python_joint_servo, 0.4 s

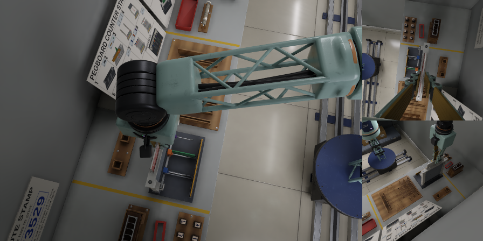R joints -14 64 41 0 76 -76, 1065 262 320, 0 -1 -100, 100 0 0, 14. Torso joints 262. Camera 958 441 1096, 7 -31 -95, -98 -22 0
arm.servo_j([-0.250, 1.110, 0.711, -0.004, 1.326, -1.323])
arm.gripper.move(0.014)
torso.move(0.262)

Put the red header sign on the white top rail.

arm.servo_j([-0.252, 1.070, 0.728, -0.004, 1.347, -1.321])
